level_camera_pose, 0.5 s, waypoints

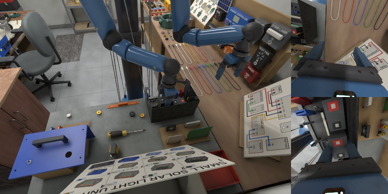R 103 601 479, 0 100 0, 20 0 -98, 47. L 417 495 560, 0 100 0, 98 0 20, 94. Base. Camera 726, -1 76 64, 100 1 0
R526650370500600500520500402047 L604624390500600500598500520094 B500500500

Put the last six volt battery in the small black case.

R526651370500600500520500402037
